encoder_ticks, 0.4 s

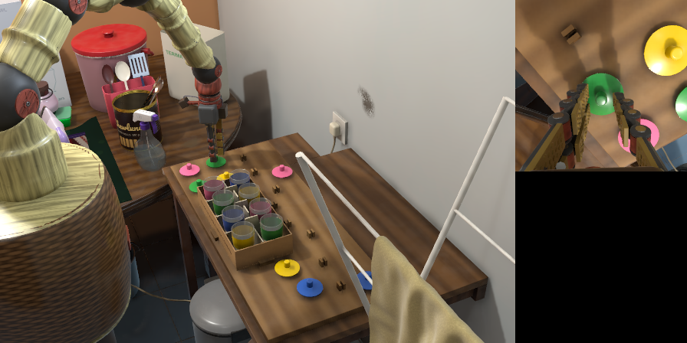R joints -48 55 33 58 1 33 72, 486 501 60, -1 0 -100, -42 -91 0, 30. Torso joints 418. Base. Camera 253 -1132 1085, 18 81 -56, 97 -25 -5
1507,2670,2427,2712,2057,2428,2864,30,418,0,0,2048

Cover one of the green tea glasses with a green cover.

1508,2676,2429,2709,2057,2419,2864,30,418,0,0,2048
